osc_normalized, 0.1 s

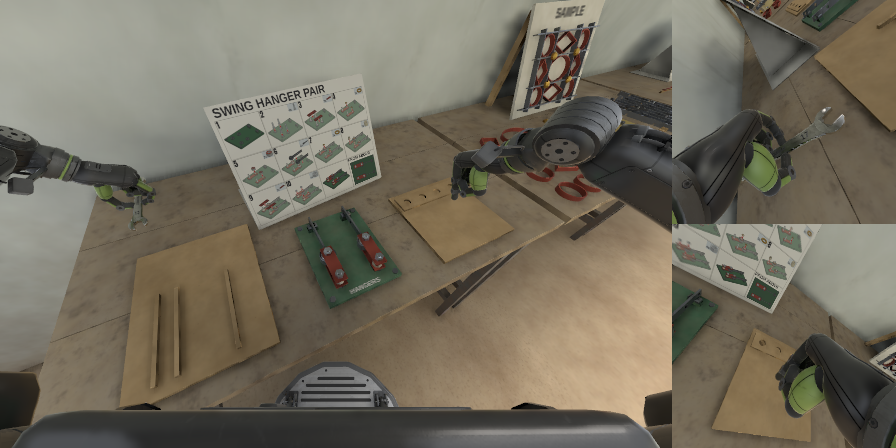R 470 -269 121, -1 -2 -100, 97 24 -1, 0, tips 21 44 80, 17 47 124, 6 44 75, -10 40 66, -22 38 60. L 518 515 39, 1 -1 -100, -50 87 -2, 4, tips 19 -33 106, 20 -59 108, 7 -45 63, -10 -43 56, -22 -42 51. Base. Head 0 50. Camera 99 1 463, 64 0 -77, 0 -100 0

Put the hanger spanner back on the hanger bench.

[0.000, 0.000, 0.000, 0.000, 0.000, 0.000, 1.00, 0.000, 0.000, 0.000, 0.000, 0.000, 0.000, 0.000, 0.000, 0.000, 0.000, 0.000, 0.000, 0.000, 0.000, 0.000, -0.002, 0.001, -0.068, 0.000, 0.000, 0.000, 1.00, 0.000, 0.000, 0.000, 0.000, 0.000, 0.000, 0.000, 0.000, 0.000, 0.000, 0.000, 0.000, 0.000, 0.000, 0.000, 0.000, 0.000, 0.000, 0.000, 0.000]
